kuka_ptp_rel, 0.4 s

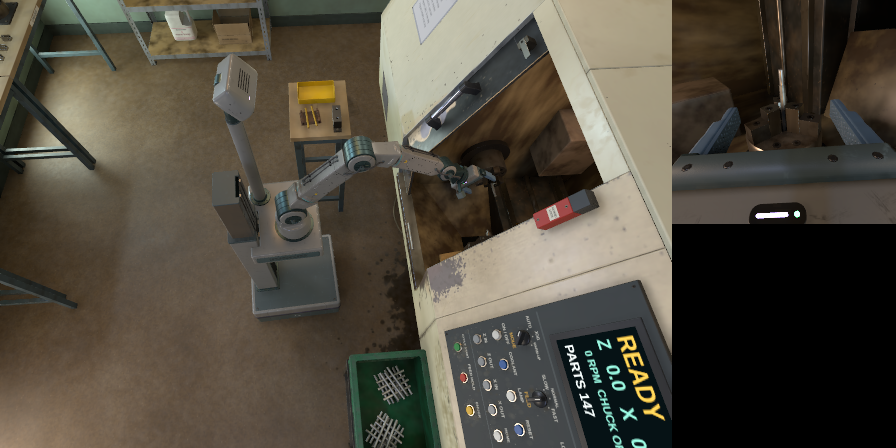R joints -4 36 -5 83 -20 7 -66, 818 -2 215, 81 -6 -58, -58 2 -81, 101. Torso joints 511. Base. Camera 128 -704 1545, 7 41 -91, 99 -13 1

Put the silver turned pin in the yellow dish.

PTP_REL {A1 0.41, A2 3.79, A3 0.89, A4 -4.72, A5 0.05, A6 1.23, A7 -0.18}
